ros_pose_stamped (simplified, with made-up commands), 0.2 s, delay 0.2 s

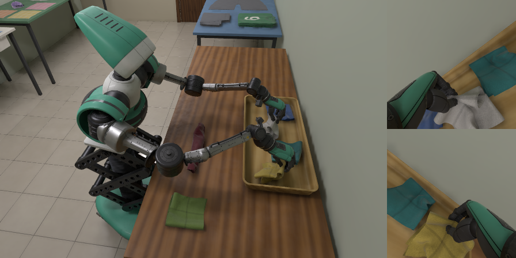R 768 -137 854, 15 0 -99, 99 2 15, 0, tips 16 40 123, 21 55 125, 4 55 125, -13 50 122, -27 53 109. L 763 150 851, 14 0 -99, -99 -2 -14, 0, tips 14 -36 125, 22 -49 125, 4 -49 127, -12 -47 121, -28 -49 110. Base. Camera 550 -888 1680, -15 74 -66, 99 16 -3
right_pose: {position: {x: 0.7679, y: -0.1367, z: 0.8536}, orientation: {x: 0.698, y: 0.712, z: 0.052, w: 0.054}}
right_gripper: {position: 0.0000}
right_thumb: {thumb_x: 0.0155, thumb_y: 0.0404, thumb_z: 0.1231}
right_index: {index_x: 0.0214, index_y: 0.0551, index_z: 0.1251}
right_middle: {middle_x: 0.0036, middle_y: 0.0551, middle_z: 0.1254}
right_ring: {ring_x: -0.0125, ring_y: 0.0504, ring_z: 0.1220}
right_little: {little_x: -0.0271, little_y: 0.0525, little_z: 0.1094}
left_pose: {position: {x: 0.7632, y: 0.1495, z: 0.8514}, orientation: {x: -0.711, y: 0.700, z: -0.051, w: 0.050}}
left_gripper: {position: 0.0000}
left_thumb: {thumb_x: 0.0138, thumb_y: -0.0361, thumb_z: 0.1252}
left_index: {index_x: 0.0223, index_y: -0.0489, index_z: 0.1252}
left_middle: {middle_x: 0.0041, middle_y: -0.0493, middle_z: 0.1266}
left_ring: {ring_x: -0.0122, ring_y: -0.0470, ring_z: 0.1211}
left_little: {little_x: -0.0276, little_y: -0.0488, little_z: 0.1095}
base: {forward: 0.0000, left: 0.0000, turn_left: 0.000}

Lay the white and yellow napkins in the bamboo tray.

right_pose: {position: {x: 0.7865, y: -0.1399, z: 0.8478}, orientation: {x: 0.698, y: 0.711, z: 0.060, w: 0.062}}
right_thumb: {thumb_x: 0.0157, thumb_y: 0.0470, thumb_z: 0.1210}
right_index: {index_x: 0.0206, index_y: 0.0508, index_z: 0.1233}
right_middle: {middle_x: 0.0039, middle_y: 0.0531, middle_z: 0.1242}
right_ring: {ring_x: -0.0125, ring_y: 0.0503, ring_z: 0.1220}
right_little: {little_x: -0.0275, little_y: 0.0530, little_z: 0.1094}
left_pose: {position: {x: 0.7837, y: 0.1522, z: 0.8449}, orientation: {x: -0.710, y: 0.699, z: -0.056, w: 0.058}}
left_gripper: {position: 0.0005}
left_thumb: {thumb_x: 0.0158, thumb_y: -0.0497, thumb_z: 0.1210}
left_index: {index_x: 0.0204, index_y: -0.0419, index_z: 0.1225}
left_middle: {middle_x: 0.0045, middle_y: -0.0441, middle_z: 0.1241}
left_ring: {ring_x: -0.0122, ring_y: -0.0474, ring_z: 0.1211}
left_little: {little_x: -0.0276, little_y: -0.0496, little_z: 0.1095}
